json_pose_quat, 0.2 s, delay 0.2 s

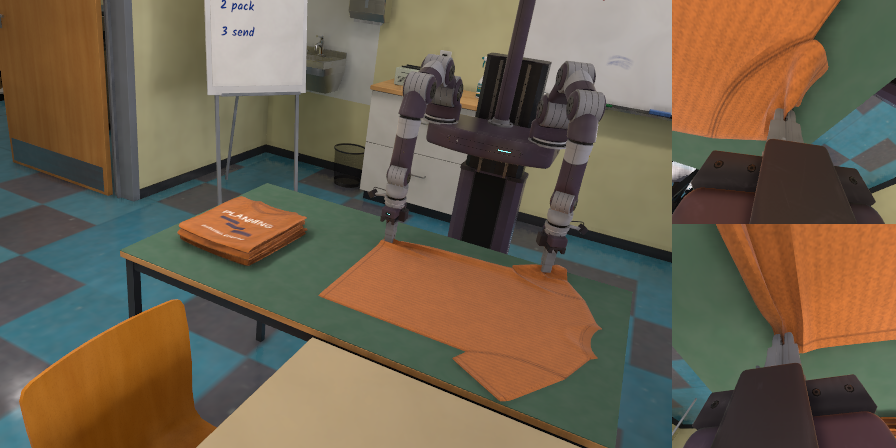R 412 -185 21, -6 -1 -100, 100 0 -6, 4. L 324 301 39, -4 1 -100, -89 -45 3, 4. Base. Camera 2051 386 820, -83 -39 -41, -46 88 10
{"right": {"position": [0.412, -0.185, 0.021], "rotation": [0.018, -0.708, -0.706, 0.025], "gripper": 0.004}, "left": {"position": [0.324, 0.301, 0.039], "rotation": [0.006, 0.852, -0.524, -0.018], "gripper": 0.004}, "base": [0.000, 0.000, 0.000]}

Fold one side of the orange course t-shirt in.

{"right": {"position": [0.421, -0.184, 0.035], "rotation": [0.047, -0.706, -0.704, 0.053], "gripper": 0.001}, "left": {"position": [0.350, 0.302, 0.076], "rotation": [0.025, 0.818, -0.572, -0.053], "gripper": 0.001}}
